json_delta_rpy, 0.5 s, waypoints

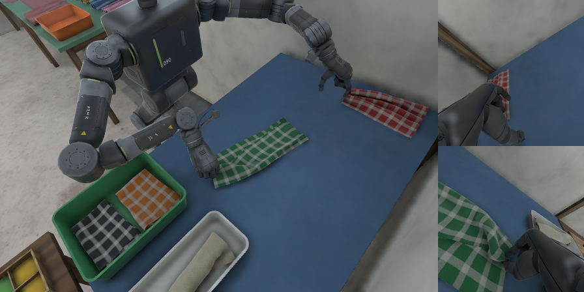R 406 -195 23, 0 0 -100, 95 -31 0, 0, tips 15 35 124, 17 54 125, 6 44 68, -10 41 60, -21 41 55. L 569 314 106, 0 0 -100, -98 -18 0, 48, tips 15 -4 124, 15 -89 125, 6 -44 74, -10 -41 66, -21 -39 59. Base. Camera 778 -454 740, -48 39 -79, 74 66 -12

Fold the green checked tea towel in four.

{"right": {"position": {"x": -4.5, "y": 1.3, "z": 7.9}, "grip": 0.19, "thumb": {"thumb_x": -0.3, "thumb_y": -12.1, "thumb_z": 0.2}, "index": {"index_x": -1.6, "index_y": 16.7, "index_z": 0.2}, "middle": {"middle_x": 0.0, "middle_y": -1.3, "middle_z": 5.2}, "ring": {"ring_x": 0.1, "ring_y": -0.9, "ring_z": 6.3}, "little": {"little_x": -0.2, "little_y": -1.6, "little_z": 4.0}}, "left": {"position": {"x": 0.0, "y": -0.1, "z": 0.0}, "thumb": {"thumb_x": 0.2, "thumb_y": 0.1, "thumb_z": -0.4}, "index": {"index_x": -0.3, "index_y": -0.3, "index_z": 0.2}, "middle": {"middle_x": -0.7, "middle_y": 0.5, "middle_z": 0.4}, "ring": {"ring_x": -0.2, "ring_y": 0.6, "ring_z": -0.2}, "little": {"little_x": -0.6, "little_y": -0.7, "little_z": -0.7}}, "base": {"forward": 0.0, "left": -0.1, "turn_left": 0.0}}
